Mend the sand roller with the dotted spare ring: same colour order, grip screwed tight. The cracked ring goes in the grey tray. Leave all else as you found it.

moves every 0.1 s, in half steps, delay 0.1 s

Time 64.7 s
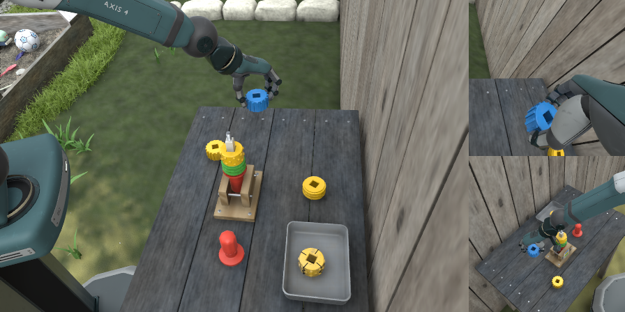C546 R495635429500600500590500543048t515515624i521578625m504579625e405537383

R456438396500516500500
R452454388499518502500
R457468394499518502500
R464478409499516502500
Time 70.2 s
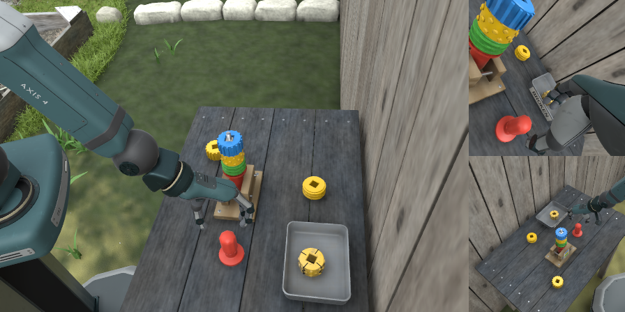C546 R475655356502599484599500513062t515508624i521585626m504586625e396530361

R501544498t500505500i500498500m501498500
R500560500i500496500m500496500
R500564500t500505500i500495500m500495500
R500560500t500504500
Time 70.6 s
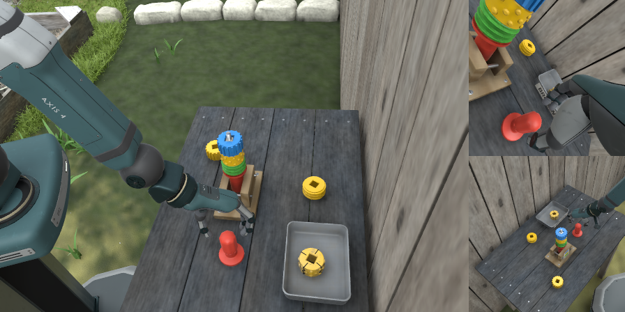C546 R475666356502599484599500513053t516513624i521581626m504582625e407535360

R500548500t500504500i500495500m500495500
R500526500t500506500i500496500m500498500
R500508500t499502500i500498500m500498500
Rt500506499i500495499m500497499
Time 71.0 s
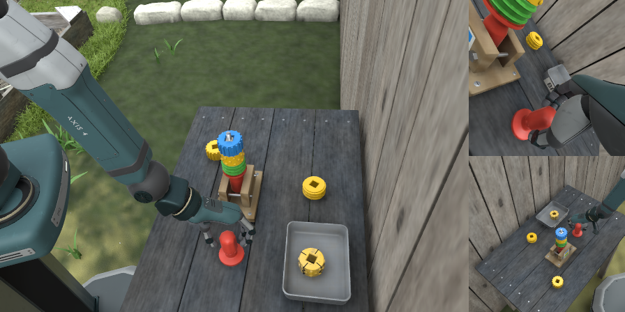C546 R475673356502599484599500512044t516518624i521576626m504578625e413539360

Rt500504500i500494500m500495500
hold
Rt500503500i500496500m500496500
Rt499503500i500494500m500495500
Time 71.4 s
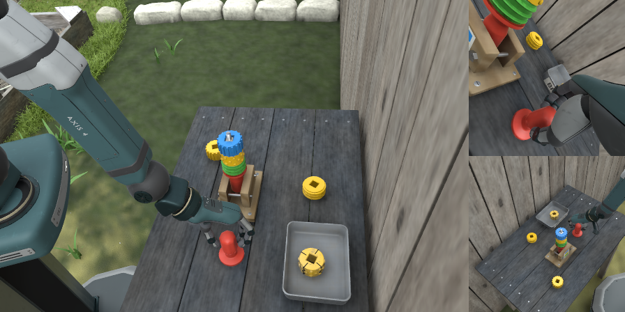C546 R475673356502599484599500513034t516522624i521570626m504573625e413539360

Rt499503500i500494500
Rt500499500i500499500m500496500
Rm500496500
Rm500496500
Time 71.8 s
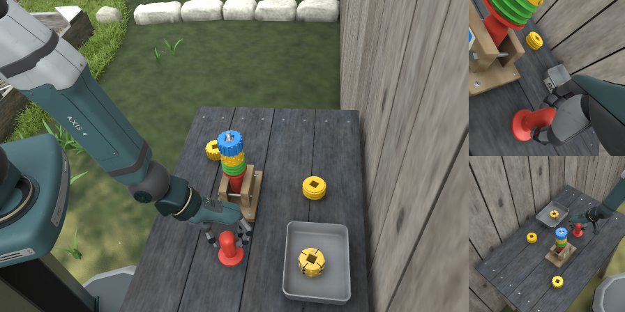C546 R475673356502599484599500513031t515522624i522568626m504568625e413539360

Rm500495500
Rt500505499i500496499m500500499
Rt500513498i499492498m500499499
Rt501519496i499488497m500497498
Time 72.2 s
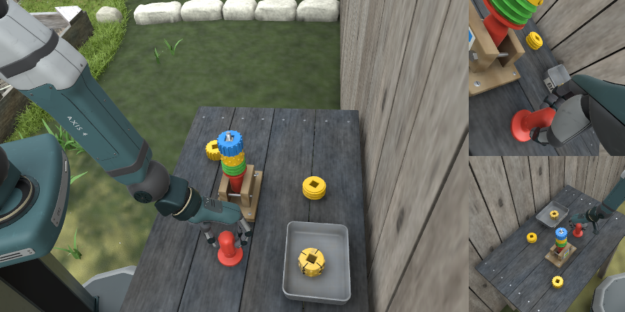C546 R475673356502599484599500513030t515522624i521567625m504566625e413539360

Rt501514497i499491498
Rm500495499
hold
hold
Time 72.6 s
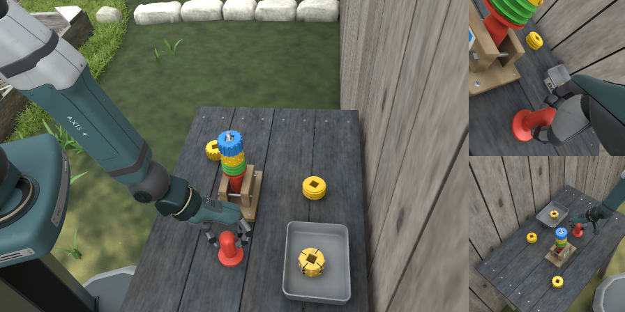C546 R475673356502599484599500513027t515524624i521566625m504567625e413539360

R500478500
R500452500
R500418500
R500390500t501514497i500490497
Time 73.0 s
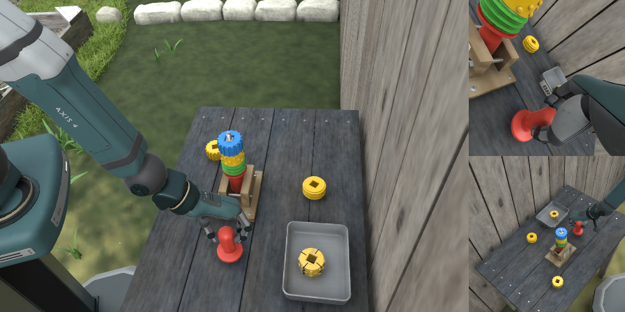C546 R475663356502599484599500513027t515524624i521566625m504567625e404534361

R499374502t501516496i500489497m501494498
R499372508500498500500t501518496i500488497
R502376524500494500500t501519495i499488496m500493497
R506380542500488500500
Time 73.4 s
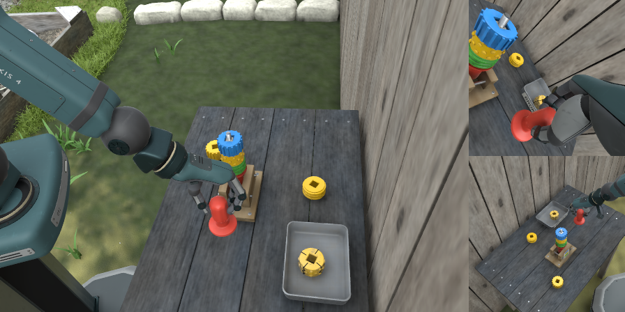C546 R475636358503599484599500515027t515524624i522566625m504566625e380526363

R508396568499482502500
R510414592501478503500
R514436611502474501500
R515454622500470500500
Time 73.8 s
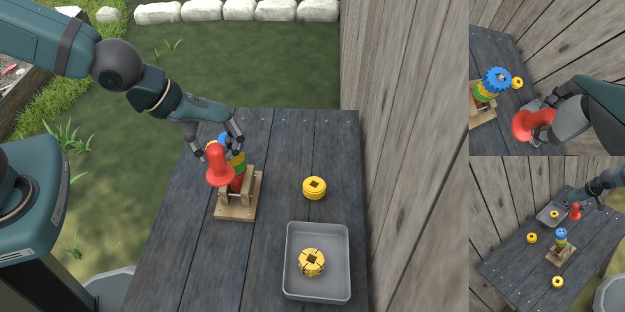C546 R477617376504599485595500530026t515524624i521566625m504566625e370525364

R513466615500472500500
R510478599500478500500
R506500568503486499500
R503518539503492499500
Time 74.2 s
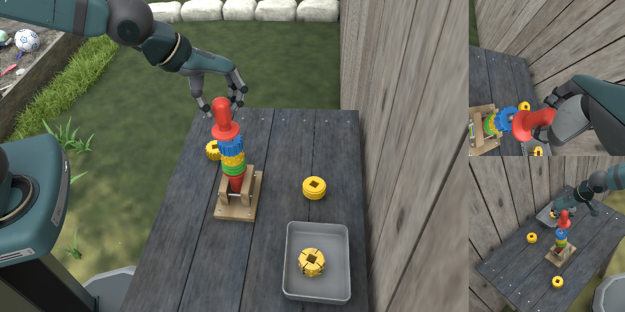C546 R480612395507599485589500545026t515524624i521566625m504566625e374525366

R500516519t501516496i499490497m501495498
Rt501513497i500492498m501496499
hold
hold
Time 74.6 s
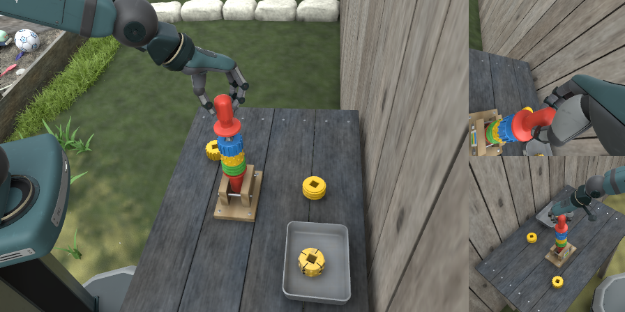C546 R480614397508599486589500546027t515524624i521566625m504566625e375525366

R501514498502502501500m500495498
R501526498504504501500
R503528499503504499500
R500522500
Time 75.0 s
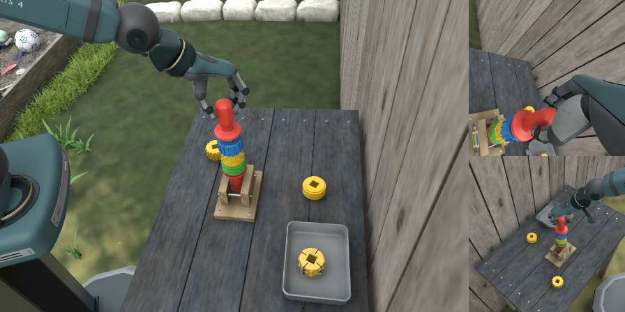C546 R480618397507599487590500544027t515524624i522566625m504566625e376525366

R498514499
hold
hold
hold
R503498497514526515500t500506499i499496499m500498499
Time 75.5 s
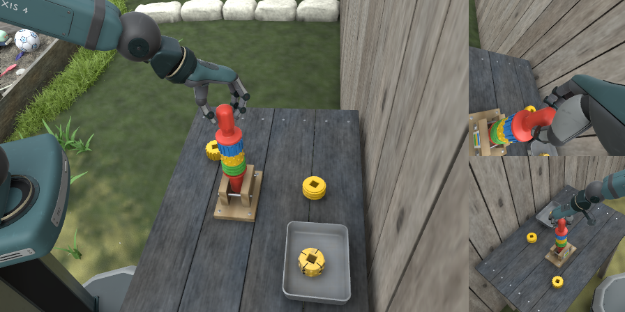C546 R480620397507599487590499544027t515524624i522566625m504566625e377526367

R506500494529556531500t501500500i500499500m500499500
R508500490539578541500t501500500i500499500m500499500
R507502487539594545500
R505504485537602545500
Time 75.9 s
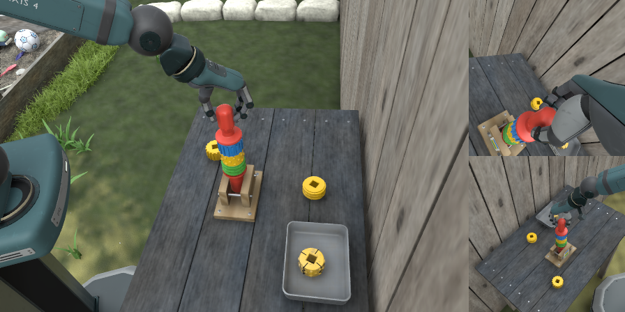C546 R480620397487599506599512512029t515523624i522567625m504568625e382526368

R503506486532606543500t500502500
R498506487528608542500i499499500m500499500
R495506490522612540500t501509499i499496499m500496499
R492504493517614536500t502516497i499493498m500493498
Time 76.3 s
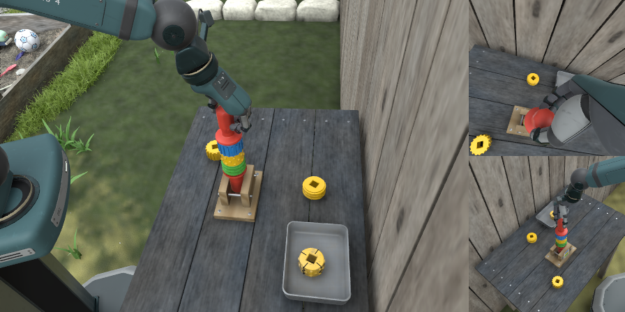C546 R481621396479586546573545448034t514520625i522567626m504571626e389528368

R491504497512614534500t504523495i499490498m501491498
R489504502507614528500t504525495i499490498
R487502506503616522500t506528494
R486502510501618515500i498489497
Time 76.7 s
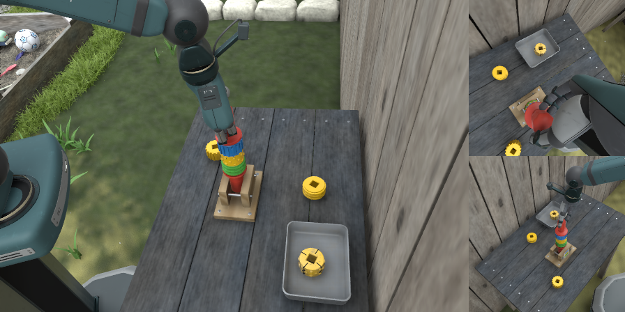C546 R480621394512579560491561422039t512515625i523567626m504572626e392529369

R487502512500618506500t506527494
R492504512500604500500t506526494i498489497
R494504511501582498500t503519497i498491498m500493498
R499504508501548498500t500506499i499497499m500498499
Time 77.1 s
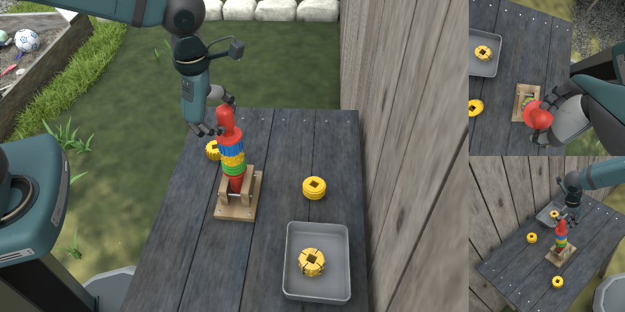C546 R479621395548580535435559453038t515517625i523568625m504572626e391529371

R502504505501518498500t499499500i500501500m500502500
Rt499497500i501503500m500504500
R503502503t500495499i501506500m500506500
Rt501496499i499510500m500507499
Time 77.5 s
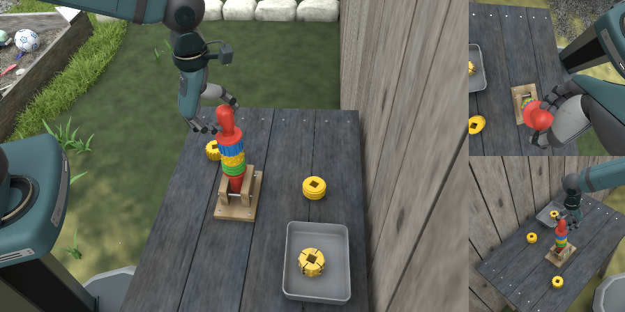C546 R479621395552581527428559463043t514514625i523571625m504574626e392529371

Rt501500499i499510500m500504499
R500500500501500498500t501503500i498505500m500501499
R500500500501494498500t501503500m500501500
R503500497501464498500
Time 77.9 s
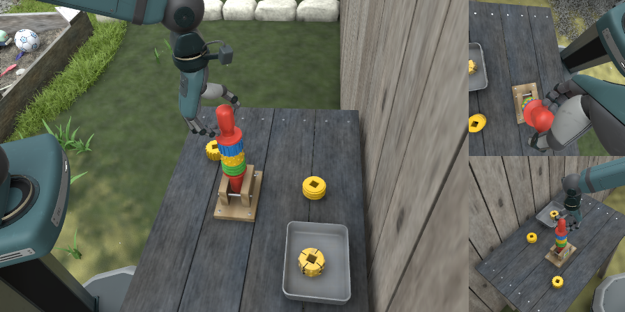C546 R479621395553580528429560463051t514513624i522580625m504579625e391529371

R506500494500432500500
R509500493500404500500
R513500494500388500500
R514500496500382500500
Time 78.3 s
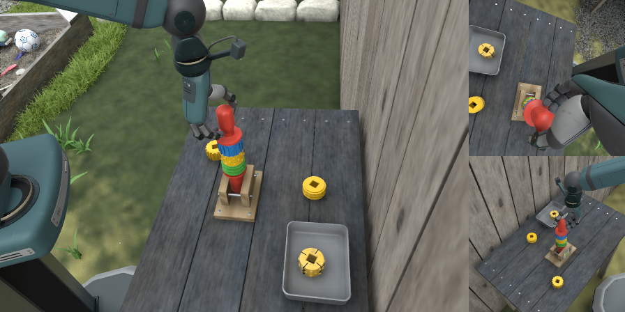C546 R480621395536580548452560436050t515514624i521580625m504579625e392529370

R513500498501382498500
R512500502501380498500
R511500506500380500500
R510500508500380500500
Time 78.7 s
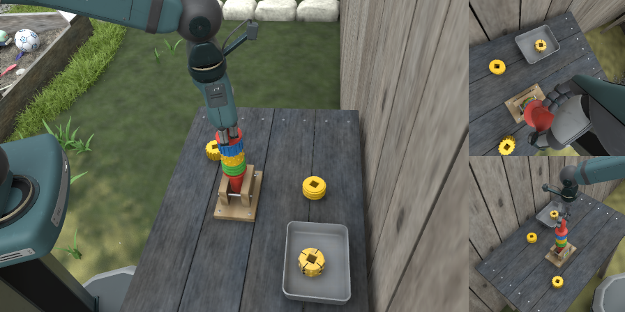C546 R481621395486580559519560422050t515514624i521580625m504579625e397531370

R509500510500380500500
R506500513500382500500
R504500514500382500500
R500500513500380500500
